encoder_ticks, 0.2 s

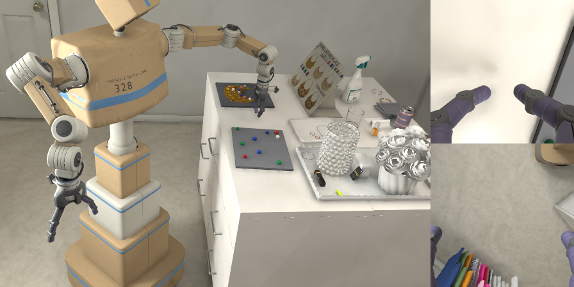R joints -47 138 11 79 -49 38 30, 405 -524 177, 0 0 -100, 0 100 0, 126, tips 0 -74 146, 0 74 147. L joints 82 74 -95 70 -77 2 -132, 318 601 57, 0 0 -100, 79 -61 0, 24, tips 0 21 146, 0 -20 146. Torso joints 621. Base. Camera 1188 -994 1071, -47 68 -56, 78 62 9
1518,3617,2175,2949,1495,2481,2385,126,0,-74,146,0,74,147,2985,2893,964,2841,1169,2075,550,24,0,21,146,0,-20,146,621,0,0,2048

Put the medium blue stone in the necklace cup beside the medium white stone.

1517,3617,2175,2950,1496,2481,2385,126,0,-74,146,0,74,147,3047,2781,867,2777,1195,2116,559,24,0,20,146,0,-20,146,621,0,0,2048
